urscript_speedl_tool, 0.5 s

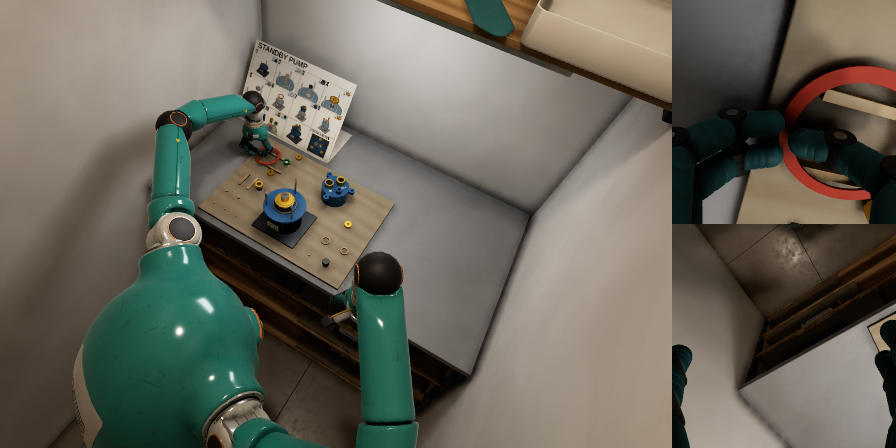R 123 786 296, 0 100 0, -49 0 87, 126, tips 0 -75 146, 12 74 147, -12 74 147. L -172 1128 1078, 1 100 0, 95 -1 -30, 2, tips 0 11 129, 12 -8 131, -12 -8 131. Base. Camera 1145, 9 82 57, 99 -11 0

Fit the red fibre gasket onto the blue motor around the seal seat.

speedl(in_tool([0.000, 0.000, 0.000, 0.00, 0.00, 0.00]), a=5) # right
rq_move(0) # right
set_thumb([0.000, 0.000, 0.000]) # right
set_index([0.000, 0.000, 0.000]) # right
set_middle([0.000, 0.000, 0.000]) # right
speedl(in_tool([-0.001, 0.000, -0.049, 0.00, 0.00, 0.00]), a=5) # left
rq_move(255) # left
set_thumb([0.000, -0.002, 0.000]) # left
set_index([0.000, 0.003, 0.001]) # left
set_middle([0.000, 0.002, 0.001]) # left
set_base([0.000, 0.000, 0.000])
